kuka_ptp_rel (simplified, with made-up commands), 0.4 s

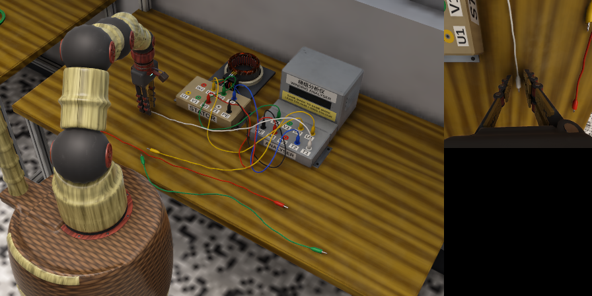R joints -29 48 62 24 0 47 -63, 638 340 32, -1 -1 -100, -100 -4 1, 28. Torso joints 398. Base. Camera -552 -735 1511, 57 37 -73, 55 -84 1

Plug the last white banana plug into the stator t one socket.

PTP_REL {A1 -0.09, A2 1.54, A3 -0.57, A4 -0.44, A5 -0.26, A6 -0.59, A7 -0.06}
GRIP(0.0)
